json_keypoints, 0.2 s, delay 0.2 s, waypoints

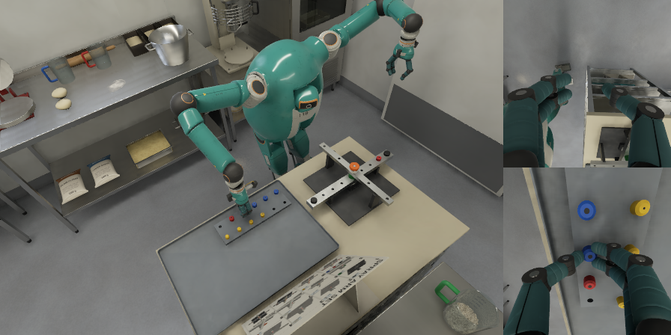R 289 -550 34, 3 -1 -100, 99 -13 3, 8, tips 0 -12 143, 12 13 145, -12 13 145. L 340 369 221, 1 0 -100, 99 -14 1, 40, tips 0 29 146, 12 -29 146, -12 -28 146. Base. Camera 892 -880 1099, -53 36 -76, 65 75 -10
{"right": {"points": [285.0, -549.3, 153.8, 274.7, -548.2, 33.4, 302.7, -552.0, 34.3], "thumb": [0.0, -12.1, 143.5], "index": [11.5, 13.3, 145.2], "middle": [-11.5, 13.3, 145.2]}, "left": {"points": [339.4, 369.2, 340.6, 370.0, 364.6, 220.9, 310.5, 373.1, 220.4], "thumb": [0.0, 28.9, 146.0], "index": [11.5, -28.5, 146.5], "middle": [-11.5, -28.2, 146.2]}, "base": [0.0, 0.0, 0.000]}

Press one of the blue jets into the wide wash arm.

{"right": {"points": [285.0, -549.2, 153.8, 278.8, -548.7, 33.6, 298.6, -551.4, 34.2], "thumb": [0.0, 7.5, 133.0], "index": [11.5, -3.0, 138.7], "middle": [-11.5, -3.5, 138.5]}, "left": {"points": [341.6, 368.0, 340.4, 371.6, 363.7, 220.3, 311.0, 372.4, 220.4], "thumb": [0.0, 29.0, 146.0], "index": [11.5, -29.0, 146.7], "middle": [-11.5, -28.7, 146.9]}, "base": [0.0, -0.2, 0.000]}
